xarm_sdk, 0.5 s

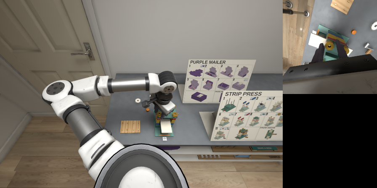R 545 -92 155, -1 0 -100, 80 60 0, 36. Base. Head 0 50. Camera 247 0 669, 64 0 -77, 0 -100 0
arm.set_servo_cartesian([544.7, -92.4, 155.5, -179.8, -0.3, 126.9])
arm.set_gripper_position(275)
base.move(0.0, 0.0, 0.0)
head.move(0.1, 50.1)

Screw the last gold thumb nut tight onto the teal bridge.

arm.set_servo_cartesian([544.7, -92.2, 155.6, -179.8, -0.3, 186.6])
base.move(0.1, 0.1, 0.0)
